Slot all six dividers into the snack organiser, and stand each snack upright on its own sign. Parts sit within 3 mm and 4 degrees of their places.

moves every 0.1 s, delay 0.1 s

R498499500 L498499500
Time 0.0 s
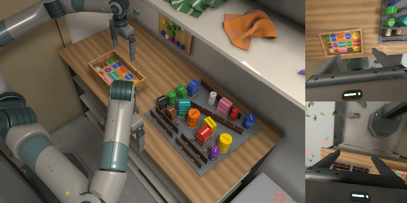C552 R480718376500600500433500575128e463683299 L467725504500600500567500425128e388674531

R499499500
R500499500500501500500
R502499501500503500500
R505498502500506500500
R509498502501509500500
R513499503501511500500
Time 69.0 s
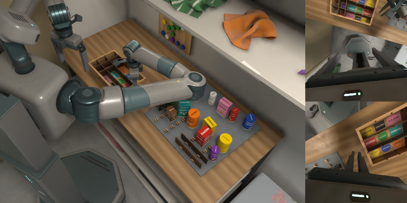C552 R480770485500600501491499600013e545705426 L414713470500600500588500453128e373650543

R541504444499518500500e515492421
R540503444499518499500
R540503445500518499500
R540503445500518499500
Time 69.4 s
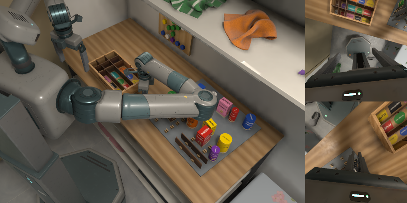C552 R495772464500600500515500599013e550702399 L414713470500600500588500453128e373650543

R541503445500519500500
R541503444499518500500
R541503444499518500500
R541503444499518500500
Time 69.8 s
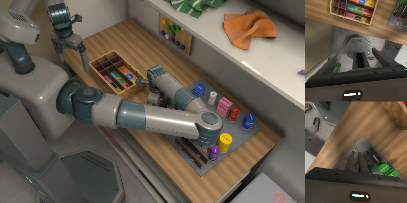C552 R509773445500600500536500593013e548697370 L414713470500600500588500453128e372650543

R541503444500518499500
R540503445500519499500
R540503445500519499500
R540503445500518500500e468479445
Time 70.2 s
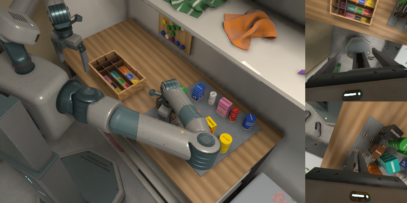C552 R523775426500600500555500584013e540689345 L414713470500600500588500453128e372650543

R540503445500518500500e467482450
R538503448500517500500
R534503453500515499500
R528502461499513499500
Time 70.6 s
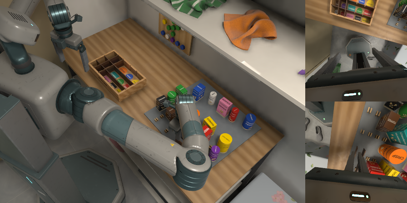C552 R537776408500600500571500570013e529682327 L414713470500600500588500453128e372650543

R522501470499510499500
R515500480
R507499489500503500500
R502499495
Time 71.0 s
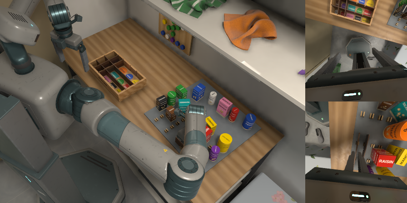C552 R545777397500600500579500561013e523679321 L414713470500600500588500453128e372650543

hold
hold
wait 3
R498498501
hold
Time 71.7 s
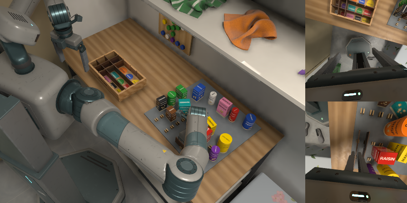C552 R546777395500600500580500560013e522679320 L414713470500600500588500453128e372650543

hold
hold
hold
R498509500
R498519500500501500500
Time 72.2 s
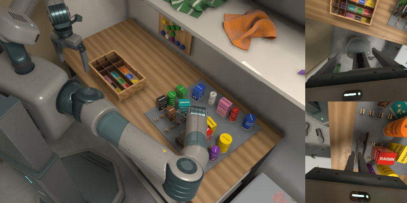C552 R546777396500600500580500560013e522679320 L414713470500600500588500453128e372650543

R498526500
R498524499
R499516499500500499500
Re502505502
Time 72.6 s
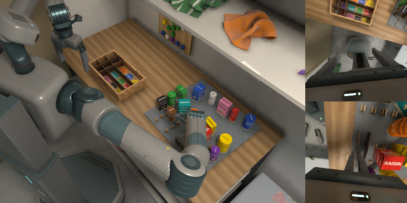C552 R545785396500600500581500559013e524679323 L414713470500600500588500453128e372650543

hold
hold
hold
R499499500500500500486
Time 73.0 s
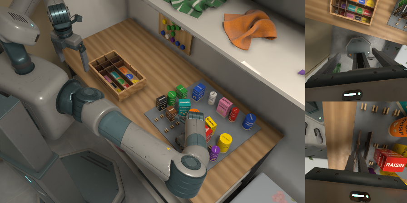C552 R545787396500600500580500559013e525681323 L414713470500600500588500453128e372650543

hold
hold
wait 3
R498496500
R498484500
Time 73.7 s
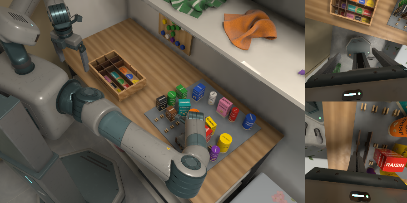C552 R545787396500600500580500559002e525681323 L414713470500600500588500453128e372650543

R498470500
R495462504500498500500
R490462511500496500500
R479468526499490500500
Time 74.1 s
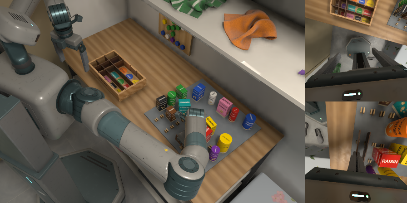C552 R545781396500600500580500559002e523679321 L414713470500600500588500453128e372650543

R469474539499485499500
R462477550499481499500
R458479553499480499500
R457480555499480499500
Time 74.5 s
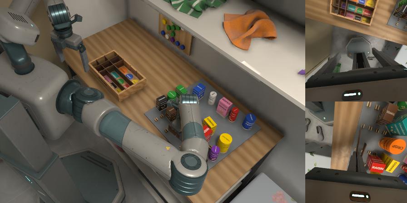C552 R537770407501600499571500571002e528681326 L414713470500600500588500453128e372650543

R456482555499480499500
R457484555500479499500
R457485555500479499500
R456485556500479499500e530520581
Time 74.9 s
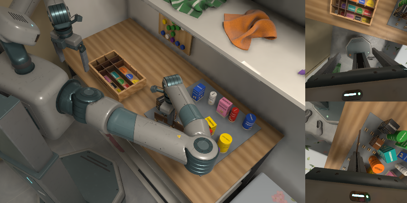C552 R523764426503600498552500585002e540688345 L414713470500600500588500453128e372650543

R456486556500479499500
R456487557500479499500
R456490556499479499500
R455492556500479499500
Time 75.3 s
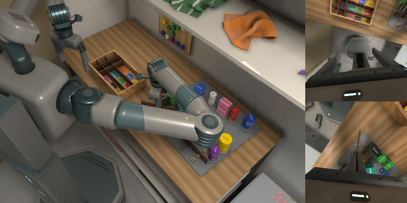C552 R509759445505600499529500596002e549695374 L414713470500600500588500453128e372650543

R455494557500479499500
R455496557501479499500e490507591
R455499557500479498500
R455501557501479498500
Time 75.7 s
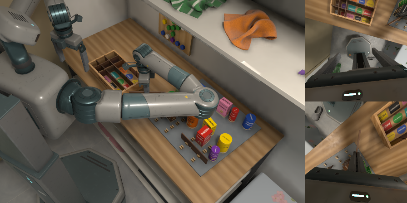C552 R495757465506600499505500600002e550699406 L414713470500600500588500453128e373650543

R455502557501479499500
R455502557501478499500
R455502557501478499500
R455502557501479499500
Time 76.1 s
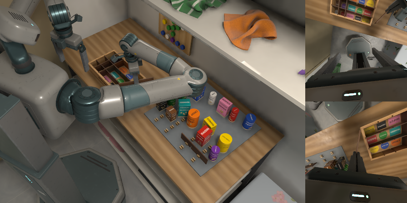C552 R481758485508600501481500598002e542701434 L414713470500600500588500453128e373650543

R455502557502479499500e463500560
R455502557502479499500
R456502555502479499500
R461504550502481499500
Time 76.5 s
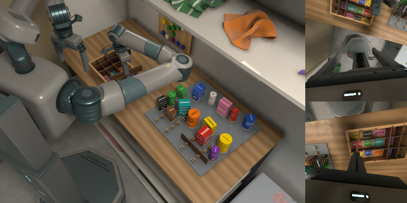C552 R466759504508600504457500590002e530701456 L414713470500600500588500453128e373650543

R467508543502484499500
R476513531501488499500
R484516520501492499500
R492513510
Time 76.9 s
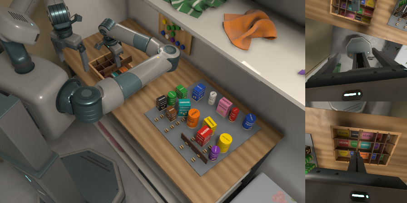C552 R454762520509599506440500580002e519702469 L413713470500600500588500453128e373650543

hold
hold
hold
hold
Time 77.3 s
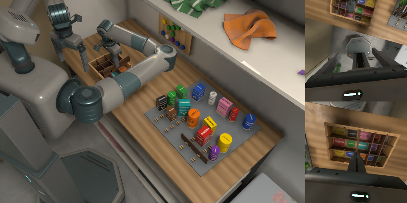C552 R453766523509599507437500578002e516704471 L413713470500600500588500453128e373650543

hold
hold
R500499498
hold
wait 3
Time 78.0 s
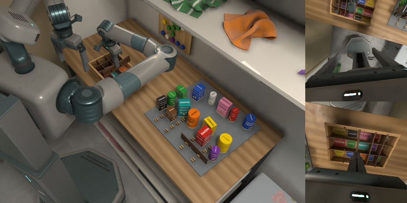C552 R453766522509599507437500578002e517704471 L413713470500600500588500453128e373650543

R499503499
R499506499
R499508499
R500508499
R500509499
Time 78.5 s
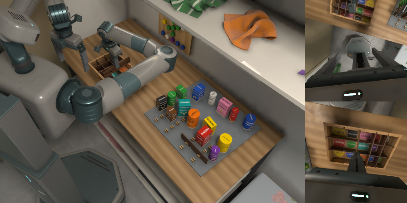C552 R453767522509599507437500578002e517705470 L413713470500600500588500453128e373650543

R500510499
R499508499500500501500
R499506499
R498504498
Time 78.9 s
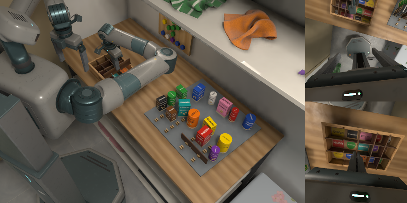C552 R453771522508599507437500578002e517707470 L413713470500600500588500453128e373650543

R497503497499500501500
R497504498497500503500
R499505499496500505500
R500507500495500506500
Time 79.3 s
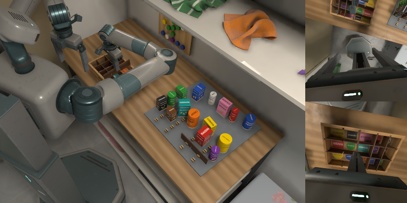C552 R452772522507600505437500578002e517708470 L413713470500600500588500453128e373650543

R500509500496500506500
R500511500497500504500
R501513500
R501515500
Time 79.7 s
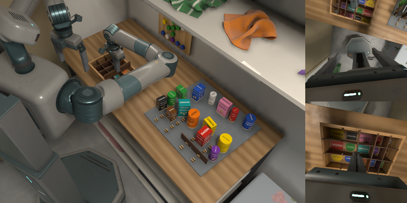C552 R453776522500600501437500578002e518711468 L414713470500600500588500453128e373650543

R501516500
R500515499
R499513499
R499510499
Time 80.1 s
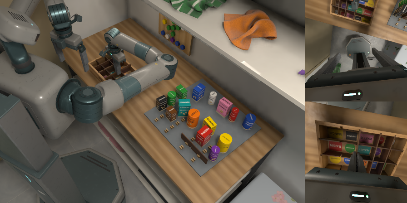C552 R453781522500600500437500578002e517714467 L413713470500600500588500453128e373650543

R500508499
R500505499
hold
hold
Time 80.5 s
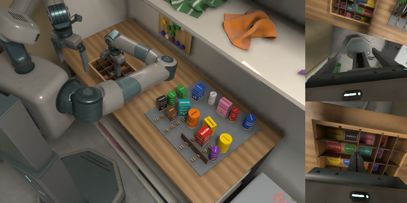C552 R453784522500600500437500578002e517716467 L413713470500600500588500453128e373650543

hold
R500499499500500500511
hold
hold
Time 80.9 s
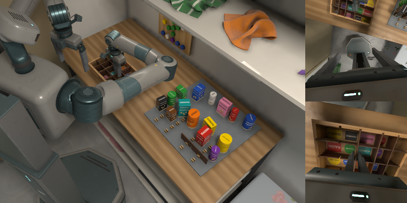C552 R453784522500600500437500578013e517716467 L413713470500600500588500453128e373650543

hold
R499491500
R499477500
R500466498
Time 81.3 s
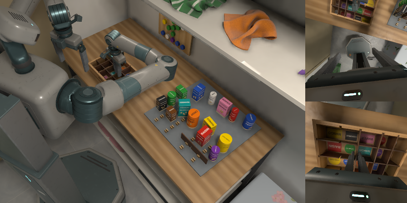C552 R453783522500600500437500578013e517716467 L413713470500600500588500453128e373650543

R502462495500501500500
R506469491500503500500
R510480486500505500500
R518490477499509500500
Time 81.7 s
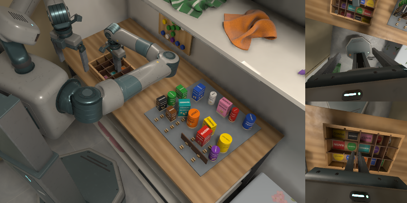C552 R454773521500600501438499579013e519709467 L413713470500600500588500453128e373650543

R528493466499513500500
R537494456500517500500
R542494449500519500500
R544494446500520500500
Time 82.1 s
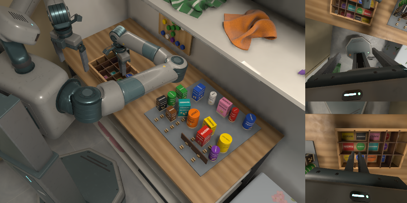C552 R464770510500600501451499587013e527708458 L413713470500600500588500453128e373650543

R544494446499521500500
R544494446499521500500
R544494446499521500500
R544493446499520500500
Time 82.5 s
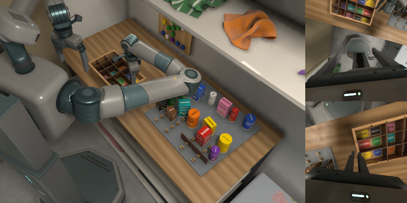C552 R479768491500600501474499597013e540708437 L414713470500600500588500453128e373650543

R544493447499520500500
R544493446499520500500e519487425
R544493446499521499500e516484422
R544494446499521499500
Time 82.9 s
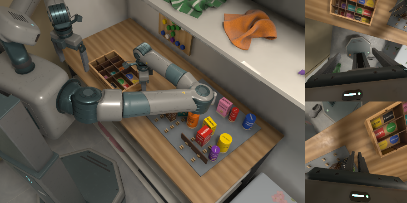C552 R494766473499600501497499600013e548705412 L414713470500600500588500453128e373650543

R544496447500521499500
R544498447500520500500
R544500446500520500500
R544502446499520500500
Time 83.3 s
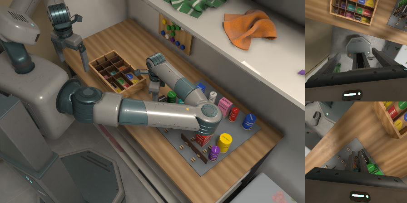C552 R509765455500600501521499598013e550699384 L414713470500600500588500453128e373650543

R544503446499521500500
R544505447499521500500
R543508447500521499500
R543512447500520499500
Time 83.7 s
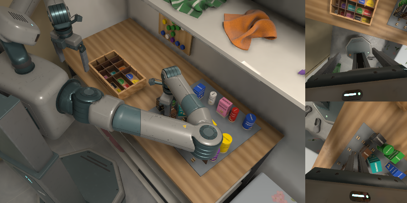C552 R524766437499600500544500590013e545693358 L414713470500600500588500453128e372650543

R543514447500520499500
R543515448500520500500e474481452
R543515448500520500500e475484459
R540514451500518499500e478487468
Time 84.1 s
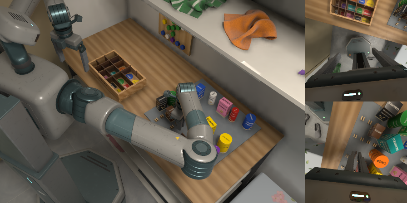C552 R538772419499600500564500577013e536685338 L414713470500600500588500453128e372650543

R536513456499517499500e482489474
R530511463499514499500
R523508471500511499500
R515504481500507499500
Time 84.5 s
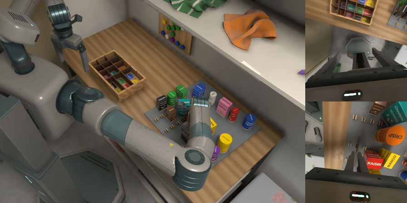C552 R549776406500600500576500565013e529681328 L414713469500600500588500453128e372650543

R508501489
hold
hold
hold
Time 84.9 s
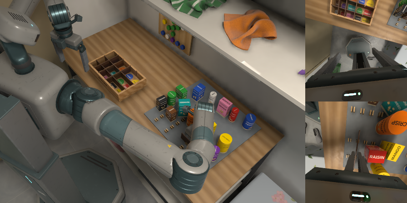C552 R553777401500600500580500560013e527680326 L414713470500600500588500453128e372650543

hold
hold
R498499500
R497499501
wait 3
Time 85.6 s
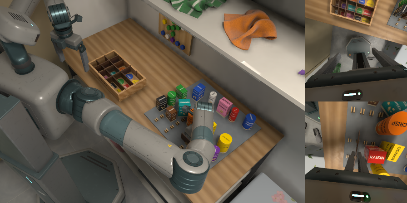C552 R553777401500600500580500560013e527680326 L414713470500600500588500453128e372650543

hold
R499509499
R499519499500501500500
R499525499
R500523500
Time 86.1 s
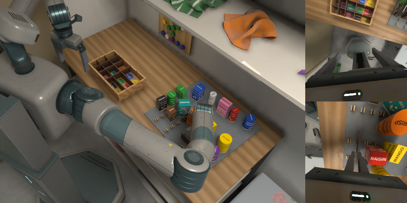C552 R553781401500600500580500559013e528680327 L414713470500600500588500453128e372650543

R500515499
hold
hold
hold
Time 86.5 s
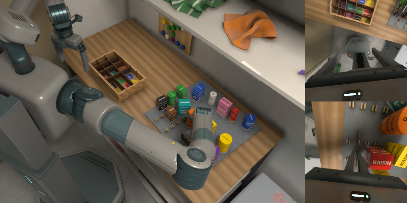C552 R553786401500600500581500559013e529681329 L414713470500600500588500453128e372650543

R498499500500500500486
hold
hold
hold
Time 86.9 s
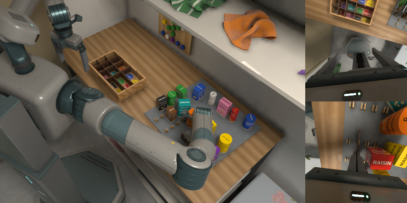C552 R553786401500600500581500559002e529681329 L414713470500600500588500453128e372650543

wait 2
R499497499
R499484499
R499469500
R494458505500502500500e494498493
R488455512500505500500e497501496
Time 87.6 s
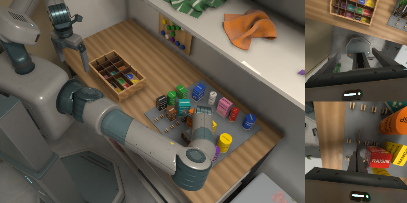C552 R553784401500600500581500559002e528680328 L414713470500600500588500453128e372650543

R478456524500510500500
R471458535499514499500
R464460542499517499500
R461462545498518500500
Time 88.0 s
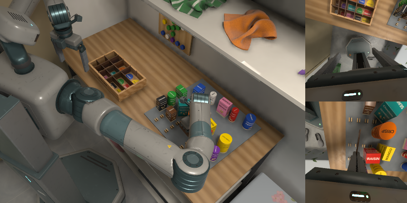C552 R549770406500600500585500553002e529681328 L414713469500600500588500453128e372650543

R458470548499519500500
R455480550499521500500
R454488552499522500500
R453492553499522500500
